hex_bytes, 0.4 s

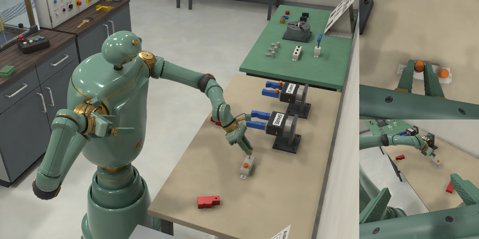R -215 845 1181, 72 43 55, 64 -10 -76, 110. L 283 1158 1418, 58 76 -28, -42 -1 -91, 19. Base. Camera 1240, -1 57 82, 100 1 0

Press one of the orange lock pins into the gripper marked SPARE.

80080080080080080000086480078A800800800FFF800800800
